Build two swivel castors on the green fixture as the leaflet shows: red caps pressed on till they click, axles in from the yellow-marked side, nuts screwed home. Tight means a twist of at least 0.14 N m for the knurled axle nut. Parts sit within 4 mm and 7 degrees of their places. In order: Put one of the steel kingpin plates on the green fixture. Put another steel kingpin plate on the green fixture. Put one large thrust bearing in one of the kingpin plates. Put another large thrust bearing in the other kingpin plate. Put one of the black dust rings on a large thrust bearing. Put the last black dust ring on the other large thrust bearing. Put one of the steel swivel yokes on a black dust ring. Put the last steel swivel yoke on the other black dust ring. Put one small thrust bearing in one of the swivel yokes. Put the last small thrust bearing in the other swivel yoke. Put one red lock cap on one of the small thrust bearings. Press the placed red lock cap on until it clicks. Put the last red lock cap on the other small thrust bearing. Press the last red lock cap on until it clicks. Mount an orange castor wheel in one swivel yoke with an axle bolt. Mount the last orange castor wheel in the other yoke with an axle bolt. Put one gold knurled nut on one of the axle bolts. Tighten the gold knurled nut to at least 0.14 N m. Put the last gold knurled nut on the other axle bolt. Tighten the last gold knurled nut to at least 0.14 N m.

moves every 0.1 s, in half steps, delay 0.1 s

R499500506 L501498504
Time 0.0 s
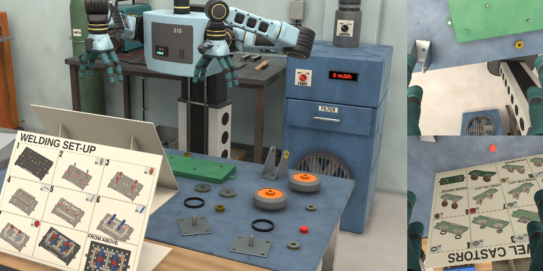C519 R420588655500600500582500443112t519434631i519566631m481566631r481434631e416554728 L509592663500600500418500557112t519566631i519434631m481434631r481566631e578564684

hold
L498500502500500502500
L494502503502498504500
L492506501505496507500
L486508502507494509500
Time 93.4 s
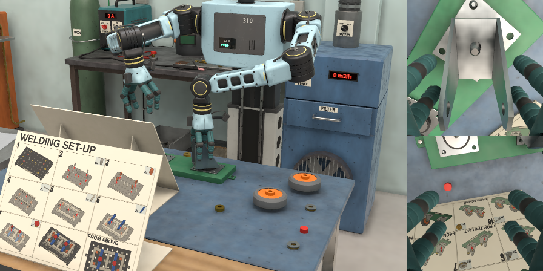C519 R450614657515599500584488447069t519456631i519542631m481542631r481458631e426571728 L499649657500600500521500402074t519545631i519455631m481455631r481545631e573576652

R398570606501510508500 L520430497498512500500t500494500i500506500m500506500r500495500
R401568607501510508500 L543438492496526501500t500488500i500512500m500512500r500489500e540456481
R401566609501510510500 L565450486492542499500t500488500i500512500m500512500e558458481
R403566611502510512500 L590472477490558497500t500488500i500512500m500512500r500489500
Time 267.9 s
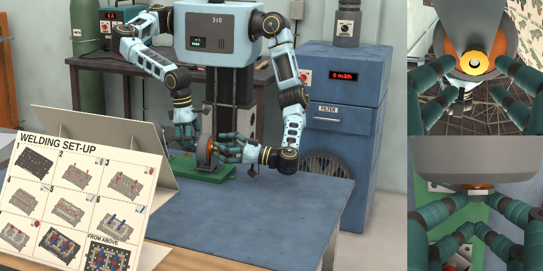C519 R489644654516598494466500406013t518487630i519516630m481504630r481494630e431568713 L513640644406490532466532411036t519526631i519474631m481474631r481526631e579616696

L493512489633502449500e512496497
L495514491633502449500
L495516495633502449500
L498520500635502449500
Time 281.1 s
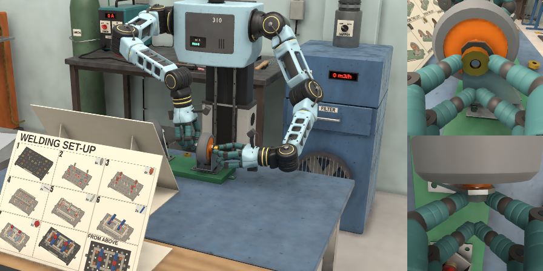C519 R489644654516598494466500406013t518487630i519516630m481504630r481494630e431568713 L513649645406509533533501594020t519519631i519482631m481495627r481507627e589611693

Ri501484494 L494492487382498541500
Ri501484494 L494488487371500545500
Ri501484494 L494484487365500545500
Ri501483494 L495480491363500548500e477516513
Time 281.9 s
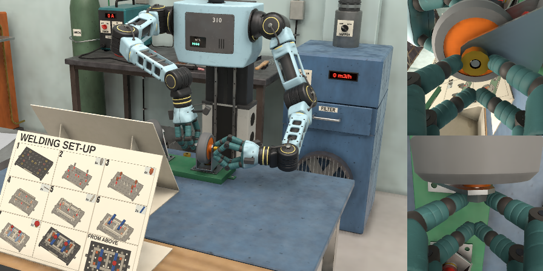C519 R489644654516598494466500406013t518487630i519516630m481504630r481494630e431568713 L511645641403500523501600503020t519518631i519482631m481495627r481507627e585615697

L501480510365500547500
L502482514363500548500
L504484518363498548500e476510505
L504488520363498548500e476508503
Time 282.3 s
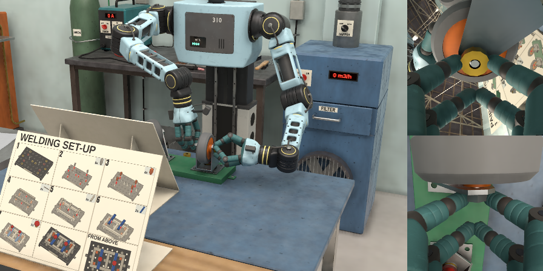C519 R489644654516598494466500406013t518487630i519516630m481504630r481494630e431568713 L512641642404493525477570432020t519518631i519481631m481495627r481507627e582617698

L507492521365498547500e478506501
L507496521365498547500e482504498
L507500523365498545500e485502496
L505504522363500546500e487500496
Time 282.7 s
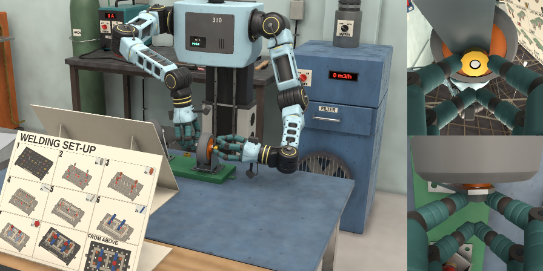C519 R489644654516598494466500406013t518487630i519516630m481504630r481494630e431568713 L513640645405489531469505405021t519518631i519481631m481495627r481507627e578618699

Rt500513494i501480491m500482489r500518490 L505508522363500546500
Rt500511496i501484494m500486492r500515493 L504512518363500548500
Ri501484493 L504516516365500547500
L503518512365500547500
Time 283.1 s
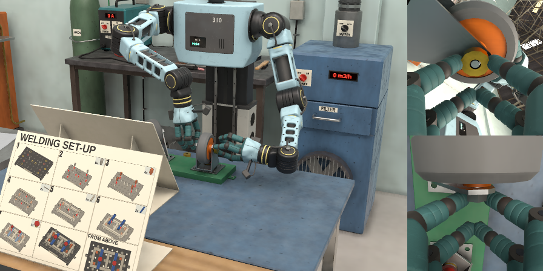C519 R489644654516598494466500406013t518487630i519516630m481504630r481493630e431568713 L514642649408493539481423440020t519518631i519482631m481495627r481507627e577618699

Ri501484493r500515492 L501520508365500547500
L501520504363500548500
L498520500363498548500e490502501
L498518496363498546500e490504503
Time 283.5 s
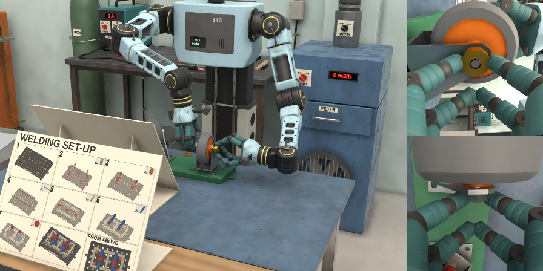C519 R489644654516598494466500406013t518487630i519516630m481504630r481494630e431568713 L514645650409500541506401513020t519518631i519482631m481495627r481507627e576618698

L495516495376498542500
L495510493398500535500
L497506494427500525500t500495498i500509497m500502499r500498499
Lt499500500i500499500m500501500r500499500
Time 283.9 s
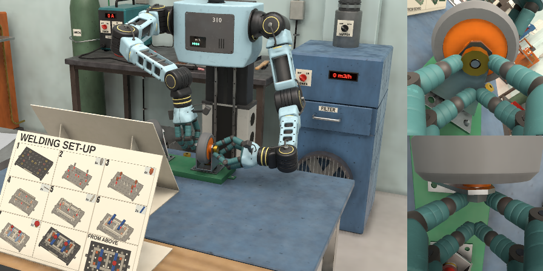C519 R489644654516598494466500406013t518487630i519516630m481504630r481494630e431568713 L513648648408506538526435571020t519518631i519482631m481495627r481507627e575619699

Lt500502500i500498500m500498500r500502500
L498498502494500501500t500504500i500496500m500496500r500504500
Lt500508500i500493500m500487502r500511502
Lt500508500m500485503r500513503
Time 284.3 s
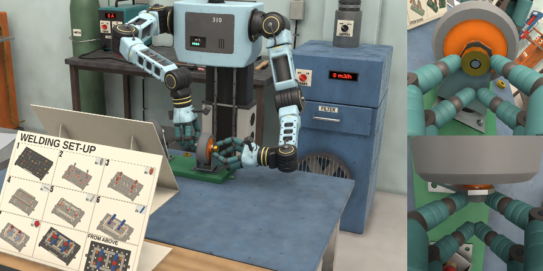C519 R489644654516598494466500406013t518487630i519516630m481504630r481494630e431568713 L513648648408507538528445579027t519522631i519479631m481492627r481510627e575619699

Lt500503500i500496500m500485503r500513503
Lm500490502r500509502
L500498502504500499500m500494501r500506501
L502496504523500493500m500496501
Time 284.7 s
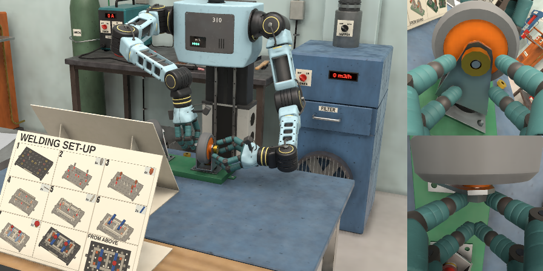C519 R489644654516598494466500406013t518487630i519516630m481504630r481494630e431568713 L513648648408507538528445579037t519526631i519474631m481477630r481523630e575619699

L505494507548500484500
L505490511583500469500
L506484513612500460500
L503480512631500453500e499498496
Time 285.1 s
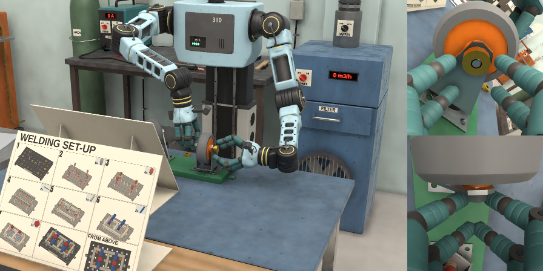C519 R489644654516598494466500406013t518487630i519516630m481504630r481494630e431568713 L514647649408505540521421558036t519526631i519474631m481474631r481525631e576618698

L501478508639500452500e498500496
L501476504641500452500e496500497
L498476500641502452500e499498496
L497478494643502452500e501498496
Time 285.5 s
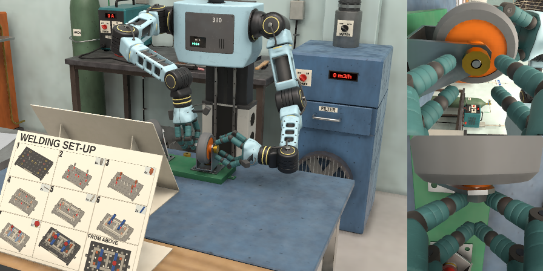C519 R489644654516598494466500406013t518487630i519516630m481504630r481494630e431568713 L515644649409497541495402483036t519526631i519474631m481474631r481525631e576618698

L495480491643502452500e504498498
L494482487643500450500e506498499
L494486485641500450500
L494492485641500450500
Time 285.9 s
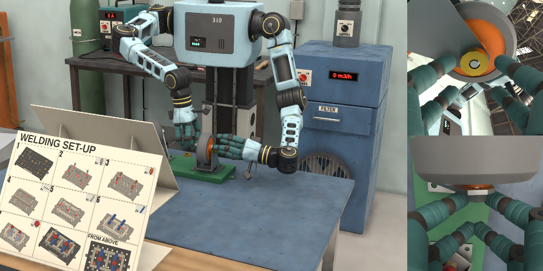C519 R489644654516598494466500406013t518487630i519516630m481504630r481494630e431568713 L514641647407491536473450418036t519526631i519474631m481474631r481525631e577618698

L494496483641500452500
L492500483641500452500
L492504483641500452500
L494510485643500452500e512496497
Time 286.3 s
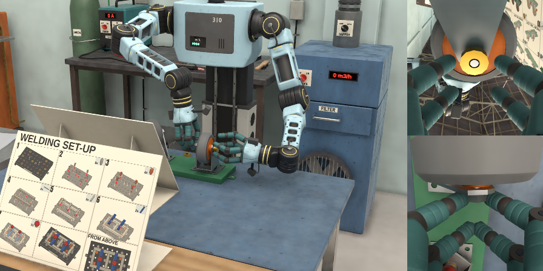C519 R489644654516598494466500406013t518487630i519516630m481504630r481494630e431568713 L513640644405491528470533411036t519526631i519474631m481474631r481525631e579618699

L495514489643500452500
L497518492643500450500
L498518496641502450500
Rt501511495i500484494 L498520500641500452500
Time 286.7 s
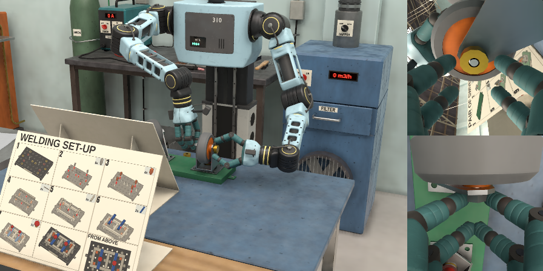C519 R489644654516598494466500406013t518487630i519516630m481504630r481494630e431568713 L512643641403497523489594467036t519526631i519474631m481474631r481525631e582617698

L501520504641500452500
L501518508641500450500e512488486
L503516512637502452500
L502512514620500459500
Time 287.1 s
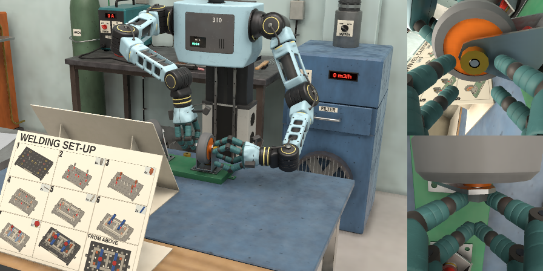C519 R489644654516598494466500406013t519487630i519516630m481504630r481494630e431568713 L512646641403504524512592537036t519526631i519474631m481474631r481525631e586614696

L500510514595500468500
L499504510558500479500
hold
hold
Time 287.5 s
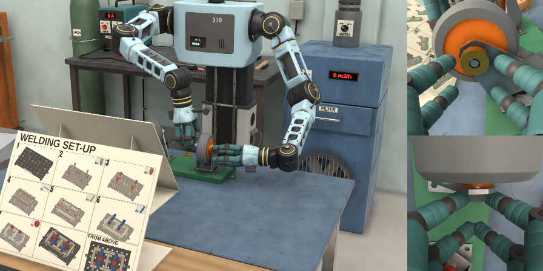C519 R489644654516598494466500406013t519487630i519516630m481504630r481494630e431568713 L512649643404508528528550582036t519526631i519474631m481474631r481525631e587613695

hold
L498498502500500500500
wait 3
Lt500495500i500505500m500505500r500496500
L500498502500500502500
Lt500495500i500505500
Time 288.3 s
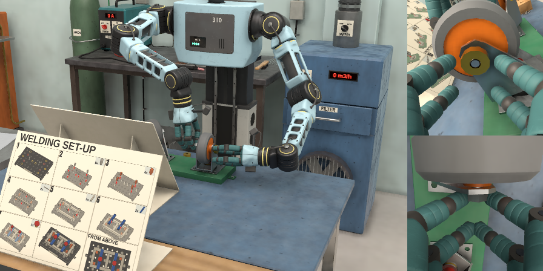C519 R489644654516598494466500406013t519487630i519516630m481504630r481494630e431568713 L512649643404508528528548583036t519526631i519474631m481474631r481525631e587613694

Lt500495500i500505500m500505500r500496501
Lt500495500i500505500m500505500r500496501
L499498504t500501500i500501500m500505500r500496500
Lt500501500m500505500r500495500
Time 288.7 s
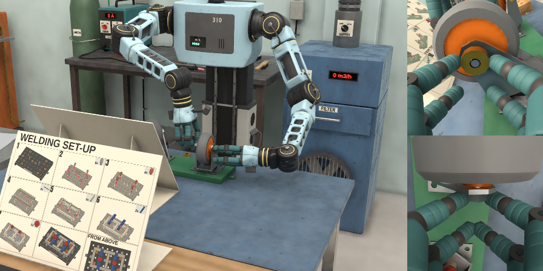C519 R489644654516598494466500406013t519487630i519517631m481504630r481494630e431568713 L512649643404508528528548583025t519520631i519479631m481481631r481520631e587613694

Lm500505500r500494499
Lm500505500r500495500
Lm500505500r500495500
Lm500505500r500496500
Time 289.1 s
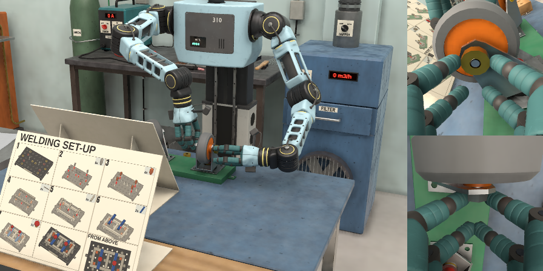C519 R489644655516598494466500406013t519487630i519517631m481504630r481494630e431568713 L512649643404507528528548583027t519522631i519479631m481486631r481515631e587613694

Lm500505500r500495500
Lm500505500r500495500
Lm500505500r500495500
Lm500504500r500495500
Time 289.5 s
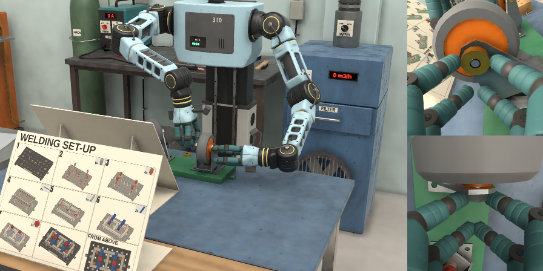C519 R489644654516598494466500406013t519487630i519516631m481504630r481494630e431568713 L512649643404507528528548583027t519522631i519479631m481492631r481510631e587613694

Lt500498499i500503499m500501499r500499499
Lt500491497i500513496m500510495r500490495
Lt500485495i500523491m500520489r500481489
Lt500481493i500528487m500525484r500475485
hold
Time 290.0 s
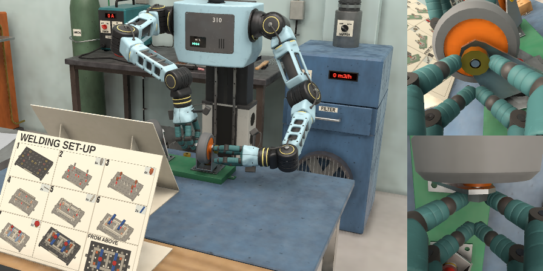C519 R489644654516598494466500406013t519487630i519517631m481504630r481494630e431568713 L512649643404507528528548583023t519520631i519481631m481495630r481506630e587613694

Li500527487
hold
hold
L498498502492500503500
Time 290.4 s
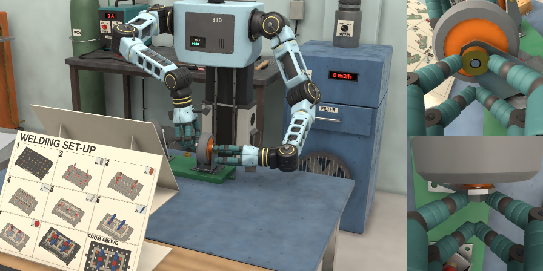C519 R489644654516598494466500406013t519488630i519517631m481504630r481494630e431568713 L512649643404507528528548583021t519519631i519481631m481496630r481506630e587613694

L498496500483500506500
Ri501483493 L498496498471500510500
Ri501483493 L498494498461500513500
Ri501483493 L498494498456500516500
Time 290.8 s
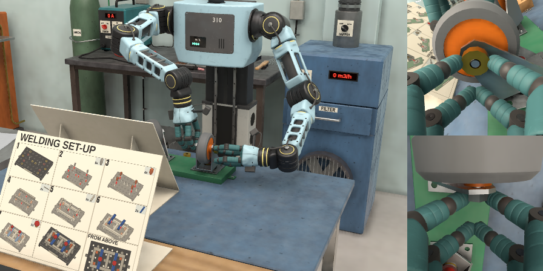C519 R489644654516598494466500406013t519488630i519517631m481504630r481494630e431568713 L512648643404507527527555579021t519519630i519481631m481496630r481506630e587613695

Ri501483493 L498492498454500516500
Ri501483493 L498492498454500516500
Ri502483493 L498492498452500516500
Ri502483493 L498492498452498516500
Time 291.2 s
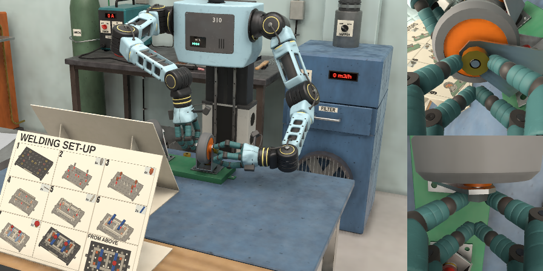C519 R489644654516598494466500406013t519488630i519517631m481504630r481494630e431568713 L512648642404505526521576562021t519518630i519481631m481496630r481506630e586614695

Ri502483493 L498492498452498516500
Ri502483493 L498492500454500516500
Ri502483493 L498492500454500516500
Ri502483493 L498490500454500518500
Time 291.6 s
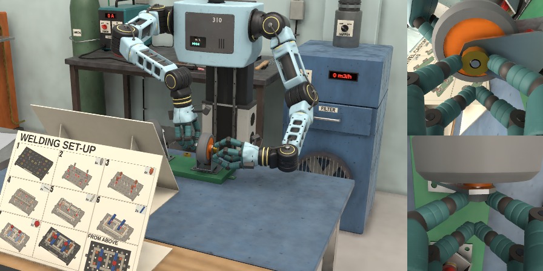C519 R489644654516598494466500406013t519488630i519517631m481504630r481494630e431568713 L511646641403503524513591538021t519518630i519481631m481496630r481506630e585614696

Ri502483493 L498490500452500518500
Ri502483493 L498490502452500516500e486508504
Rt499510496i502483493 L500490502452500516500
Ri502483493 L501490504454500516500
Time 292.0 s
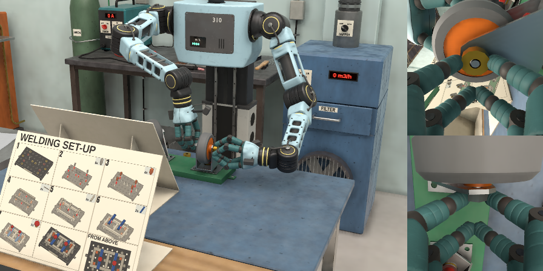C519 R489644654516598494466500406013t519488630i519517631m481504630r481494630e431568713 L511645641403500524503599512021t519518630i519481631m481496630r481506630e584615696

Ri502483493 L501492504454500516500
Ri502483493 L501492504454500516500
Ri502483493 L501490504452500516500
Ri502483493 L501490504452500516500
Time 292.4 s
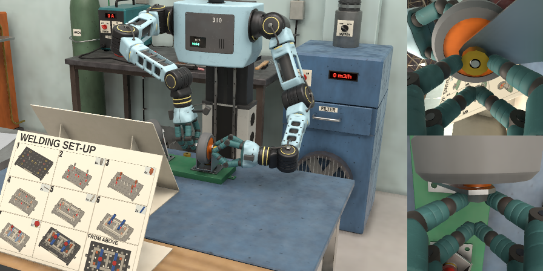C519 R489644654516598494466500406013t518487630i519517631m481504630r481494630e431568713 L511644641403498524494599485021t519518630i519481631m481496630r481506630e583616697

Ri502483493 L501492504452500516500
Ri502483493 L501492506452500516500
Ri502483493 L501492506452500516500
Ri502483493 L501492506452500516500
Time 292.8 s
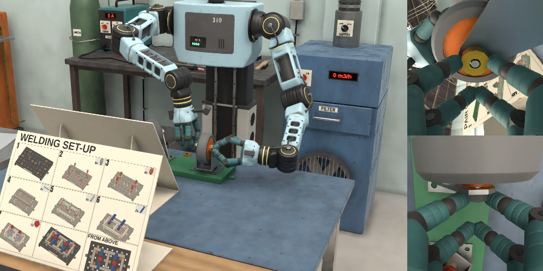C519 R489644654516598494466500406013t518487630i519517631m481504630r481494630e431568713 L511643641403495525485590459021t519518630i519481631m481496630r481506630e582616697

Ri502483493 L501492506454500518500
Ri502483493 L501492508454500518500
Ri502483493 L501494508454500516500
Ri502483493 L501494508452500516500
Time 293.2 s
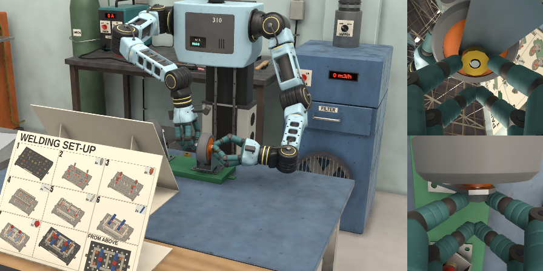C519 R489644654516598494466500406013t518487630i519516631m481504630r481494630e431568713 L512641642404493526477573436021t519518630i519481631m481496630r481506630e581617697

Ri502483493 L501494508452500516500
Ri502483493 L503494508452500516500
Ri502483493 L503494508452500516500
Ri501483493 L501496510452500516500e488504502
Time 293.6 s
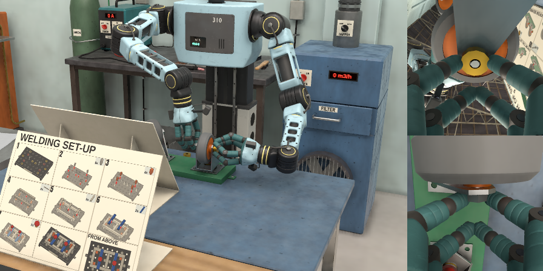C519 R489644654516598494466500406013t518487630i519516630m481504630r481494630e431568713 L512641643405491528471551419021t519518630i519481631m481496630r481506630e580617697

Ri501484494 L501496510454500516500
Rt500514494i501480492m500482490r500518490 L501496510454500516500
Rt501511495i501484494m500486492r500514492 L503496510454500516500
Ri501485494 L503498508461500513500
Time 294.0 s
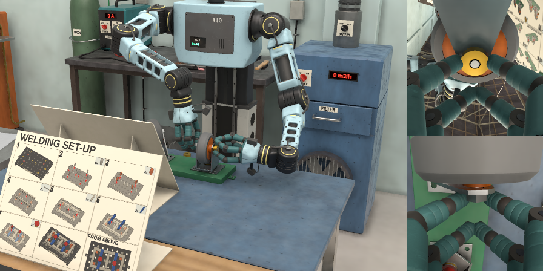C519 R489644654516598494466500406013t518487630i519516630m481504630r481494630e431568713 L512640644405491531468524409020t519518630i519481631m481496630r481506630e579618698

Ri501485494 L501498506471498510500
Ri501485494 L501498506479498507500
Rt500512495i501485495 L501498506483500506500
R498498502500500500500i501485495 L500498502500500500500
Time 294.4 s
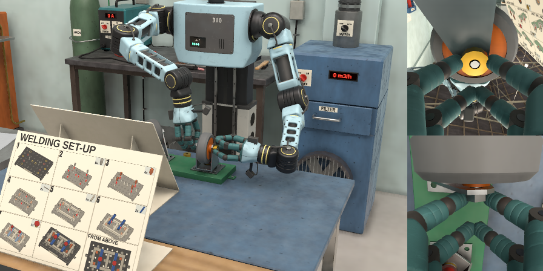C519 R489644654516598494466500406013t519487630i519515630m481504629r481493630e431568713 L512640645406491532467505406020t519518630i519481631m481496630r481506630e579618698

Ri501486495
Ri501486495
Ri501486495
Ri501486495 Li501527487
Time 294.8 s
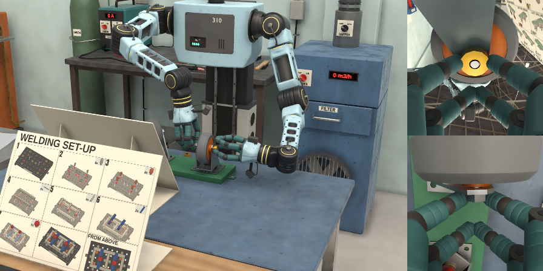C519 R489644654516598494466499406013t518487631i519515630m481504629r481493630e431568713 L513640645406490532467505406020t519518630i519481631m481496630r481506630e579618698

Ri501486495
Ri501486495 L499498504496500501500
Ri501486495 L501498504488500503500i501527487
R501498504i501486495 L501498506479500507500i501527487
Ri501486495 L501498508471500510500i501527487
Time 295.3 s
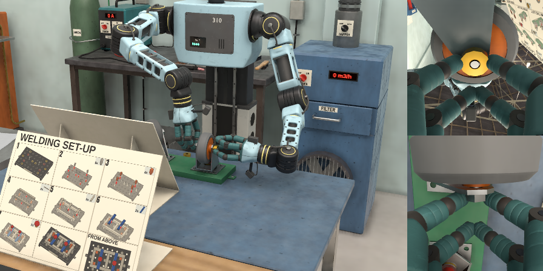C519 R489644654516598494466499406013t518487631i519515630m481504629r481493630e431568713 L513640645406490533467502406020t519518630i519482631m481496630r481506630e579618698

Ri501486495 L501498508471500510500i501527487
Ri501486495 L501498506475500509500i502527487
Rt500513494i501486495 L501498504483500506500i502527487
Ri501486495 Li502527487
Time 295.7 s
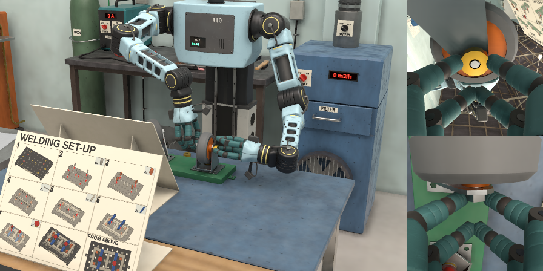C519 R489644654516598493466499406013t518486631i519515630m481504629r481493630e431568713 L513640646406491534467486406020t519518630i519482631m481496630r481506630e578618698

Ri501486495 Li502527487
Ri501486495 Li502527487
Ri501486495 Li502527487
Ri501486495 Li502527487
Ri501486495 Lt499485494i502527487
Ri501487496 Li502527487
Ri501487496 L500500502i502527487
Ri501487496 Li502527487
Ri501486496 Li502527487
Ri501486496 Li502527487
Ri501486495 Li502527487
Li502527487
Li502527487
L500498502498500500500i502527487
Ri501486496 L501498504494500501500i502527487
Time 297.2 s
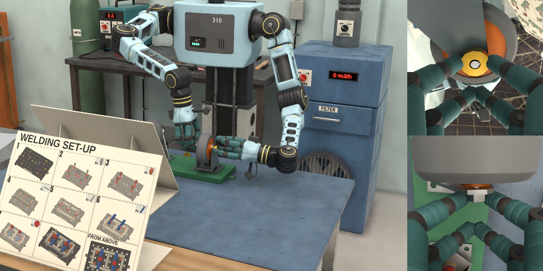C519 R489644654516598493466499406013t518486631i519516630m481504629r481493630e431568713 L513640646407491534468484407020t519518630i519482631m481496630r481506630e578618698

L501500504490500503500i502527487
L501500504486500504500i503527487
L501500504486500504500i503527487
Li503527487
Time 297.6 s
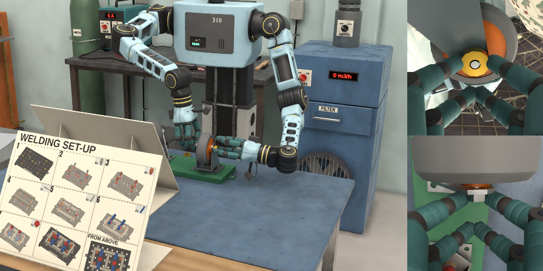C519 R489644654516598493466499406013t518487631i519516630m481504629r481493630e431568713 L513640646407491535468479408020t519518630i519482631m481496630r481506630e578618698

Li503527487
Li503527487
Li503527487
Li503527487
Li503527487
L500498502494500503500i503527487
L501498504490500503500i503527487
L501498504489500505500i503527487
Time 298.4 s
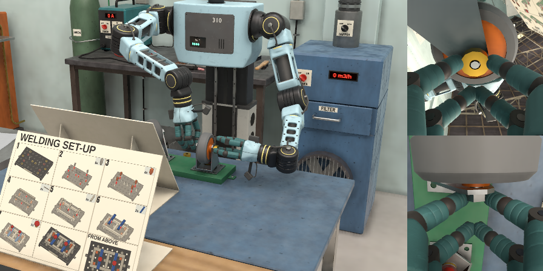C519 R489644654516598493466499406013t518487631i519516630m481504629r481493630e431568713 L513640646407491535468476409020t519518630i519482631m481496630r481506630e578618698

L501498504486500504500i503527487
Li503527487
L501498504492500503500i503527487
Li503527487
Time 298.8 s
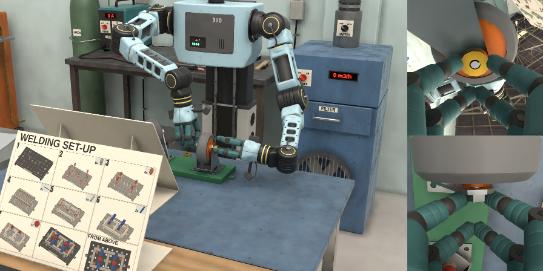C519 R489644654516598493466499406013t518486631i519516630m481504629r481493630e431568713 L513640647407491536468470410020t519518630i519482631m481496630r481506630e578618698

Li503527487
Li503527487
Li503527487
Lt499490496i502517493m500515492r500485492
Lt500498500i500503499m500503499r500497499
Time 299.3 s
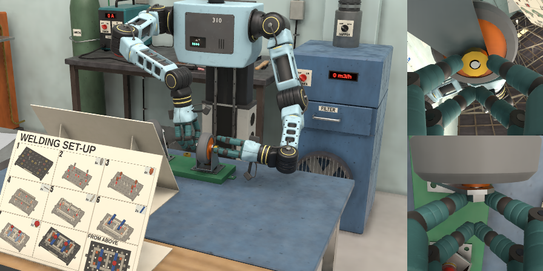C519 R489644654516598493466499406013t518486631i519516630m481504629r481493630e431568713 L513640647407491536469468411020t519518630i519482631m481496630r481506630e578618698

Lt500502500i500498500m500498500r500502500
Lt500504500i500496500m500496500r500504500
Lt500508500i500493500m500489500r500511500
Ri501484494 Lt499512500i500489500m500481500r500517500
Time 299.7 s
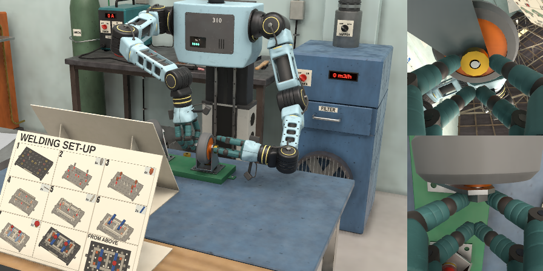C519 R489644654516598494466499406013t518488629i519517631m481504629r481493630e431568713 L513640647407491536469468411027t519521631i519478631m481493630r481509630e578618698

Rt500510496i501482493 Lt499508500i500493500
Lt499501500i500499500m500488500r500511500
Lm500494500
hold
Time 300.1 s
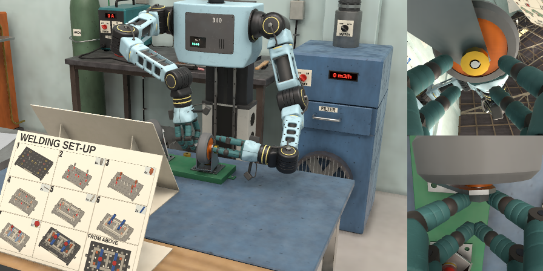C519 R489644654516598494466500406013t518489629i519518632m481504629r481493630e431568713 L513640647407491536469468411041t518529631i519471631m481476631r481525631e578618698

hold
hold
L504500499
L510500499
R499500504500502500500 L527500493
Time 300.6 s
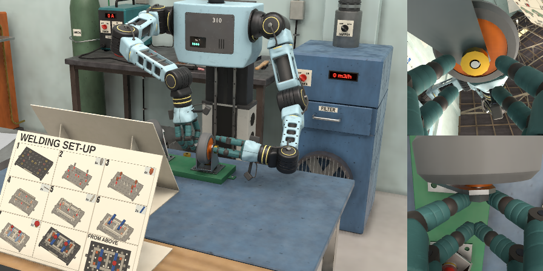C519 R489644654516598494466500406013t518489629i519518632m481504629r481493630e431568713 L514640647407491536469468411038t518527631i519473631m481474631r481526631e578618698

R499500506500506500500 L544502484
R497500510500512500500 L567504475498500498500
R498498514498518500500 L581504470494502497500
R498498518498526500500t500509497i500481492 L581500470483504494500
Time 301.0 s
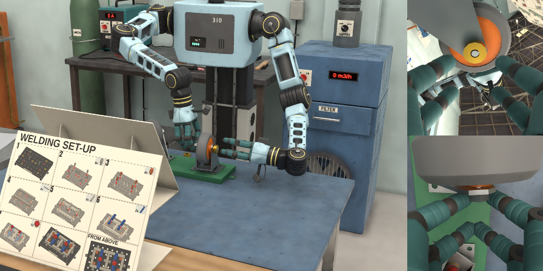C519 R489644655516598493462500407013t518489629i519518632m481504629r481493630e431568713 L522641643407491536469467411038t518527631i519473631m481474631r481526631e580616695

R499498522500534500500 L573492473471508492500
R499498524500540500500 L554482481454516488500t500496500i500508499m500507499r500493499
R500500528500544500500 L535474490437522484500t500497500i500503500m500502500r500498500e541464475
R502500530500546500500 L518470498427526481500t500494499i500510498m500510498r500490498e553466487
